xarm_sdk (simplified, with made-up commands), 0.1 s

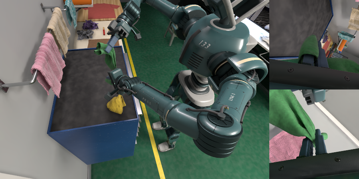R 517 1 1293, 60 67 -44, -42 73 54, 7. L 526 16 1133, 42 -73 -53, 26 -46 85, 4. Base. Camera 506 489 1639, -14 -60 -79, -98 18 4
right.set_servo_cartesian([517.4, 0.8, 1292.7, 128.9, 45.9, 168.0])
right.set_gripper_position(53)
left.set_servo_cartesian([525.7, 16.1, 1132.6, 122.2, -0.3, 29.9])
left.set_gripper_position(32)
base.move(0.0, 0.0, 0.0)

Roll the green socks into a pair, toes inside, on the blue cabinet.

right.set_servo_cartesian([516.5, 1.3, 1289.6, 128.9, 45.8, 168.0])
right.set_gripper_position(50)
left.set_servo_cartesian([526.2, 15.9, 1132.6, 122.5, -8.4, 24.8])
left.set_gripper_position(31)
base.move(-0.1, -0.2, 0.0)
